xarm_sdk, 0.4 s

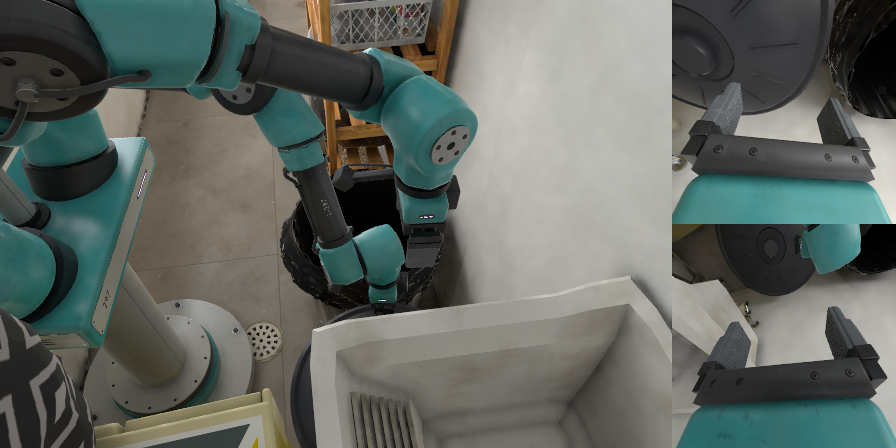R 687 -192 978, 0 0 -100, 0 100 0, 94. L 673 -94 603, 12 -1 -99, 14 99 0, 94. Camera 580 -604 1511, -1 63 -78, 100 -4 -4
right.set_servo_cartesian([686.7, -192.3, 978.5, -180.0, 0.0, -180.0])
right.set_gripper_position(850)
left.set_servo_cartesian([672.8, -94.0, 602.8, 179.9, 6.7, 172.1])
left.set_gripper_position(850)

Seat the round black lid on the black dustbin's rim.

right.set_servo_cartesian([686.6, -192.4, 978.2, -180.0, 0.0, -180.0])
left.set_servo_cartesian([670.7, -192.2, 581.2, 180.0, 8.7, 170.0])
